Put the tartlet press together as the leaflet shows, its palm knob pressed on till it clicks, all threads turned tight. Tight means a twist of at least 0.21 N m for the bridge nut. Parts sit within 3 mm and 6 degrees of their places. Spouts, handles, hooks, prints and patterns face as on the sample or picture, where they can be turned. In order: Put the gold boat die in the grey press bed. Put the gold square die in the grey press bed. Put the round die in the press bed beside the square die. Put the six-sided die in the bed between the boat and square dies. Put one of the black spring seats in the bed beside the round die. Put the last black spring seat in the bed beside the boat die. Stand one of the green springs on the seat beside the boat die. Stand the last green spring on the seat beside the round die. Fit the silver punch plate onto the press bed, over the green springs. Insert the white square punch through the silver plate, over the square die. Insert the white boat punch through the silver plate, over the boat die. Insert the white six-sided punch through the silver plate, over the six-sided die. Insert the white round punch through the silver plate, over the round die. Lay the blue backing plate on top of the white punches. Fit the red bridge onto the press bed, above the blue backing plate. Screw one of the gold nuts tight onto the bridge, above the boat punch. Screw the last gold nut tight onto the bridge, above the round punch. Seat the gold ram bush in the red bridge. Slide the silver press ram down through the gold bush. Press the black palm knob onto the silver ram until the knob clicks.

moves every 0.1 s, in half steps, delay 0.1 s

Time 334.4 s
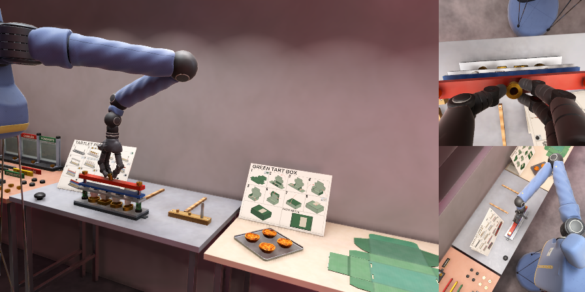C510 R377608624498600502413497549020t500479675i515522677m485522677e460478570

R497500501500448500500e502494497
R500500500500438500500
R497500501498430499500
R497500501500424500500
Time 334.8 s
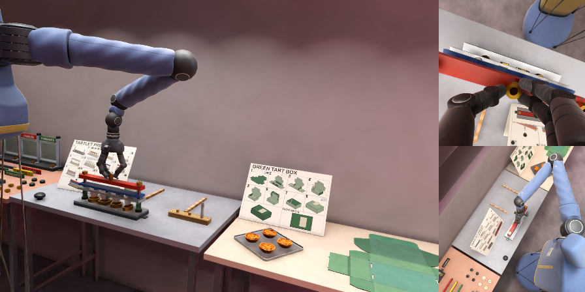C510 R377609625498600501400498506020t500479676i515522677m485522677e460477571

R497500501500420500500e499496502
R497500501501418498500
R496502502501416498500
R495502501500418500500e499496506
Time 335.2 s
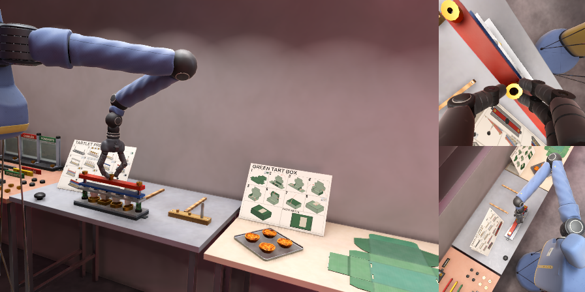C510 R377609625498600500411498454020t500479676i515522677m485522677e460476573

R496502502500424500500
R497502501500452500500
hold
hold
